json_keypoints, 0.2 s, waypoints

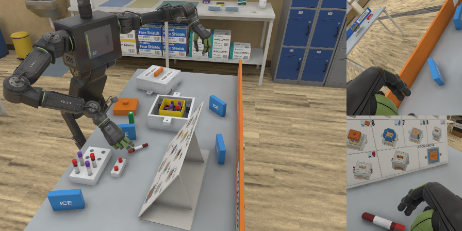R 511 -221 56, 17 47 -87, 94 -34 0, 31, tips 15 24 125, 24 70 126, 6 70 125, -10 41 66, -21 39 60. L 467 389 296, 0 0 -100, -100 0 0, 30, tips 15 -24 125, 23 -69 126, 6 -69 125, -10 -40 66, -22 -39 59. Base. Camera 1288 -823 865, -53 63 -57, 77 64 -1
{"right": {"points": [490.6, -277.3, 159.9, 486.6, -212.9, 55.6, 534.6, -230.1, 55.6], "thumb": [14.6, 24.0, 124.5], "index": [24.0, 69.9, 125.6], "middle": [6.0, 70.0, 125.3], "ring": [-9.9, 40.7, 66.3], "little": [-21.0, 39.3, 59.6]}, "left": {"points": [467.7, 388.6, 416.1, 442.5, 388.9, 296.1, 492.4, 388.8, 296.0], "thumb": [15.0, -24.3, 124.6], "index": [23.4, -69.1, 125.9], "middle": [5.9, -69.2, 125.3], "ring": [-9.9, -40.0, 66.0], "little": [-21.6, -39.4, 59.4]}, "base": [0.0, 0.0, 0.000]}

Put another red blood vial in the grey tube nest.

{"right": {"points": [490.6, -277.5, 143.9, 486.7, -212.9, 39.6, 534.6, -229.9, 39.7], "thumb": [14.7, 23.9, 124.5], "index": [23.9, 69.6, 125.5], "middle": [6.0, 70.1, 125.3], "ring": [-9.9, 40.8, 66.5], "little": [-21.5, 39.4, 58.9]}, "left": {"points": [467.7, 388.4, 416.1, 442.3, 388.8, 296.2, 492.7, 388.7, 296.1], "thumb": [15.1, -24.2, 124.6], "middle": [5.8, -69.3, 125.2], "little": [-21.7, -39.4, 59.0]}, "base": [0.0, -0.1, 0.000]}
